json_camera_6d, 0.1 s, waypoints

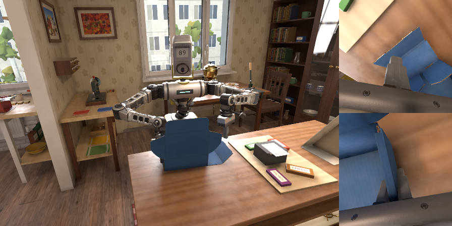R -35 258 1040, 9 100 -3, -99 9 -11, 9. L 315 129 1074, 6 95 29, -70 25 -67, 0. Base. Camera 636, -4 -93 -36
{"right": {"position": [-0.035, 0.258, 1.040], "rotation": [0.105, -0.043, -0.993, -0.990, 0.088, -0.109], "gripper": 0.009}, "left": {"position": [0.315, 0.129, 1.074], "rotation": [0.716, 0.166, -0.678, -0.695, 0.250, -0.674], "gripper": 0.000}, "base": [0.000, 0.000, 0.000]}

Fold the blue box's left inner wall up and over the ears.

{"right": {"position": [-0.035, 0.268, 1.042], "rotation": [0.098, -0.062, -0.993, -0.991, 0.085, -0.103], "gripper": 0.000}, "left": {"position": [0.357, 0.181, 1.095], "rotation": [0.166, 0.244, -0.956, -0.985, 0.082, -0.150], "gripper": 0.000}, "base": [0.000, 0.000, 0.000]}
